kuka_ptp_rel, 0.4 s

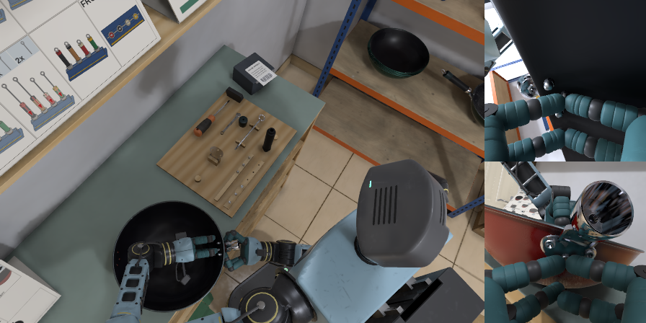R joints -28 -7 -40 90 132 -33 -82, 291 188 50, 56 80 22, 75 -60 29, 0, tips 19 -7 109, 19 8 109, -19 0 107, -19 -8 121. L joints 64 73 -104 101 -21 71 39, 300 178 74, -35 -91 -24, 35 11 -93, 0, tips 19 7 109, 19 -7 109, -19 -6 108, -19 6 108. Torso joints 726. Base. Camera 105 348 1090, 32 -34 -88, -60 -80 9

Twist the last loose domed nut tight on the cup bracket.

R: SET_middle({middle_x 0.0, middle_y -1.8, middle_z -0.9})
R: SET_ring({ring_x 0.0, ring_y 1.4, ring_z -0.7})
L: PTP_REL {A1 -2.63, A2 -2.14, A3 3.67, A4 -2.14, A5 -1.24, A6 5.09, A7 -20.29}
L: SET_thumb({thumb_x 0.0, thumb_y 1.4, thumb_z 1.9})
L: SET_index({index_x 0.0, index_y -1.4, index_z 2.2})
L: SET_middle({middle_x 0.0, middle_y -2.4, middle_z 1.8})
L: SET_ring({ring_x 0.0, ring_y 1.6, ring_z 1.7})
